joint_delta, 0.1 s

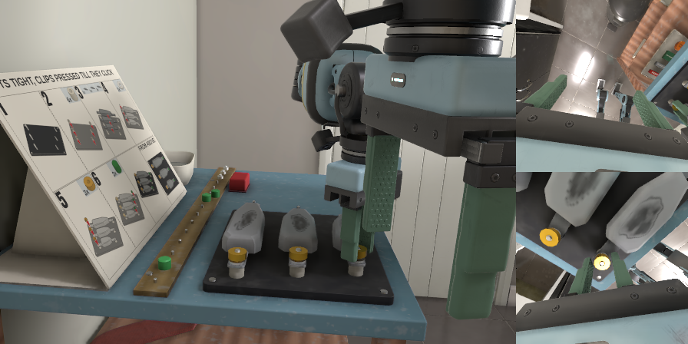R joints 133 30 -90 121 98 -90 -37, 410 -82 51, 0 0 -100, -78 -62 0, 31. L joints 146 43 -86 103 109 -104 63, 492 207 182, 0 0 -100, 0 -100 0, 110. Torso joints 276. Base. Camera 640 464 303, -16 -95 -25, -99 15 3

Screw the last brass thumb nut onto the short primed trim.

R493500509500498492231500 L501500501500501499500500 T499
